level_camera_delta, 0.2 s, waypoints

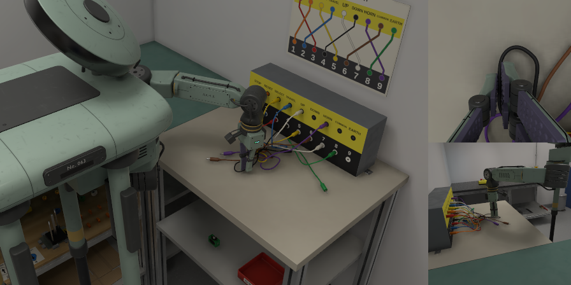R 140 969 1250, 0 100 0, -41 0 91, 3. Base. Camera 997, 2 58 82, 100 -3 0

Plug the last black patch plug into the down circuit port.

R491498492500546500497 B500500500
